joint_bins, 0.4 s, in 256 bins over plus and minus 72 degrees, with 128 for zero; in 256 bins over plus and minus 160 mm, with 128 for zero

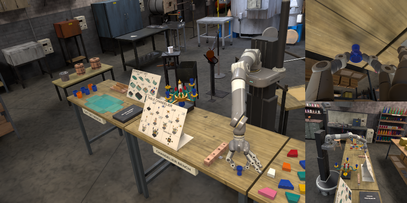R joints -27 78 19 45 -33 52 -102, 720 471 912, 17 20 -97, -64 77 4, 25, tips 0 -25 175, 30 112 167, 0 23 177, -30 108 170. Torso joints 916. Base. Camera 1587 1199 1958, -41 -79 -46, -84 52 -14

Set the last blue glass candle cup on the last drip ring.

129 125 128 131 128 128 128 17 128 128 128 128 121 132 128 128 128 128 127 129 128 128 128 128
